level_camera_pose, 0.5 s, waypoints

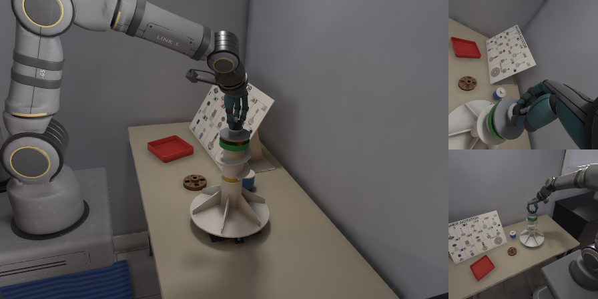R 42 351 809, -1 100 -1, 46 1 89, 21, tips 12 22 104, 18 54 105, 4 56 106. Base. Camera 657, 2 47 88, 100 -5 0
R511588452499600499546501589021t500500500i500500500m500500500 B500500500

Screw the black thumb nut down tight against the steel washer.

R511588452499600500599501515006t501518495i499490497m500491497
